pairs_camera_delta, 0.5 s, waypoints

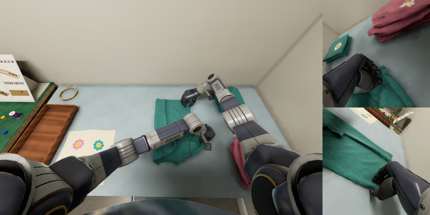R 176 -15 819, -6 64 76, -100 -6 -2, 18, tips 15 25 125, 21 57 126, 4 58 125, -13 57 122, -28 59 109. L 242 190 676, -2 66 75, -95 21 -22, 11, tips 15 -32 124, 21 -55 126, 4 -60 125, -13 -57 122, -28 -59 109. Base. Head 0 55. Camera 679, 0 -57 -82

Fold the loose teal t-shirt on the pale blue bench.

R: position x=-6 y=+4 z=+3 rotation rx=-0.3 ry=-0.2 rz=+0.2 grip=-18 thumb thumb_x=+0 thumb_y=+13 thumb_z=+0 index index_x=+0 index_y=-10 index_z=-2 middle middle_x=+0 middle_y=-9 middle_z=+1 ring ring_x=+0 ring_y=-11 ring_z=+0 little little_x=+1 little_y=-10 little_z=+0 | L: position x=-5 y=+2 z=+1 rotation rx=-0.3 ry=-0.3 rz=+0.1 grip=-10 thumb thumb_x=-1 thumb_y=-8 thumb_z=+0 index index_x=+0 index_y=+9 index_z=-1 middle middle_x=+0 middle_y=+8 middle_z=+0 ring ring_x=+0 ring_y=+11 ring_z=+0 little little_x=+0 little_y=+10 little_z=+0 | base forward=+0 left=+0 turn_left=+0.0 | head pan=-0.2 tilt=-0.1
